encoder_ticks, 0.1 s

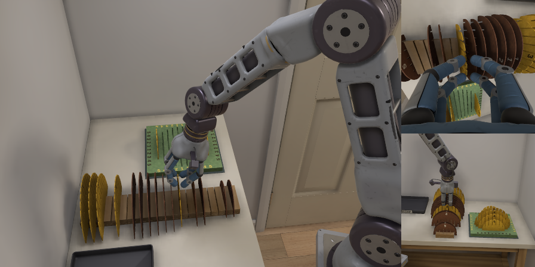R joints 22 18 122 23 30 -60, 780 -139 116, 26 10 -96, 90 32 28, 7, tips 19 -12 147, 18 12 146, -18 11 147, -18 -12 147. Torso joints 352. Base. Camera 566 536 854, 17 -75 -64, -97 -23 0
2296,2254,3432,2306,2390,1363,7,19,-12,147,18,12,146,-18,11,147,-18,-12,147,352,0,0,2048

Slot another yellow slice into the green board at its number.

2295,2266,3436,2318,2375,1351,7,19,-11,147,18,11,146,-18,11,147,-18,-11,147,352,0,0,2048
